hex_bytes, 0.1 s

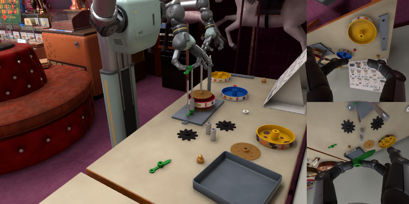R 129 314 945, 20 86 -47, 95 -6 30, 15, tips 0 -18 129, 23 78 145, 0 15 130, -23 78 145. L 374 403 1553, 19 86 -47, 87 7 49, 41, tips 0 30 129, 23 -103 129, 0 -29 130, -23 -103 129. Base. Camera 1385, -3 43 90, 100 6 0

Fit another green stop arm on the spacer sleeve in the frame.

89A89274080D7FB832FE8800800800800800800800800800800800800800800800800800800AC5800800800800800800800800800800800800800800800
